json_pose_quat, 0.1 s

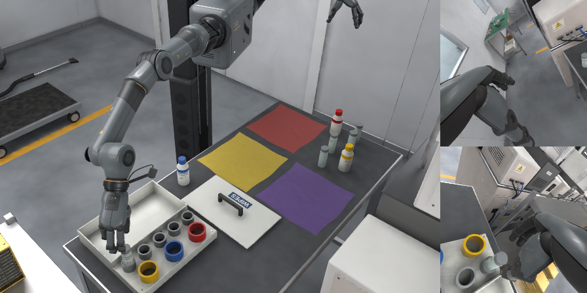R 173 -938 160, -1 -2 -100, 32 -95 2, 48, tips 17 15 124, 26 79 125, 6 78 124, -13 40 67. L 478 266 360, -1 0 -100, -100 0 1, 96, tips 17 13 122, 29 -106 123, 6 -107 125, -18 -107 121. Base. Camera 701 -1469 1039, -32 71 -63, 91 41 0
{"right": {"position": [0.173, -0.938, 0.160], "rotation": [0.012, 0.987, 0.160, -0.005], "gripper": 0.048, "thumb": [0.017, 0.015, 0.124], "index": [0.026, 0.079, 0.125], "middle": [0.006, 0.078, 0.124], "ring": [-0.013, 0.040, 0.067]}, "left": {"position": [0.478, 0.266, 0.360], "rotation": [0.004, 0.706, -0.708, -0.001], "gripper": 0.096, "thumb": [0.017, 0.013, 0.122], "index": [0.029, -0.106, 0.123], "middle": [0.006, -0.107, 0.125], "ring": [-0.018, -0.107, 0.121]}, "base": [0.000, 0.000, 0.000]}

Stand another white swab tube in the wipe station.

{"right": {"position": [0.179, -0.931, 0.177], "rotation": [0.012, 0.986, 0.164, -0.005]}, "left": {"position": [0.478, 0.267, 0.360]}}
